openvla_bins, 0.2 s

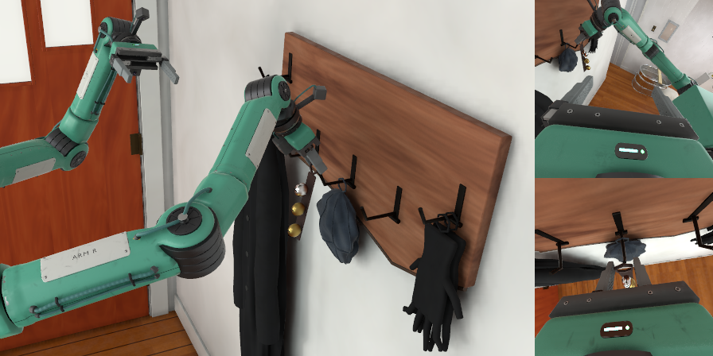R 105 -32 1372, 51 63 59, 42 41 -81, 35. L -267 -233 1460, 52 63 -58, -78 7 -62, 110. Camera 2087, 4 -90 -44

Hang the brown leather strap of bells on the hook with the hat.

131 132 130 128 128 128 64 128 128 128 128 128 128 255
